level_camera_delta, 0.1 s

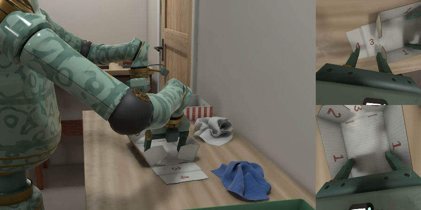R 19 427 1108, -13 91 40, 95 0 32, 94. L -47 358 1275, 10 99 -12, -15 -10 -98, 50. Base. Camera 443, 0 25 97, 100 -1 0

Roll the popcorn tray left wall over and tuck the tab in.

R500507501500500500501 L501509529504464509504 B500500500
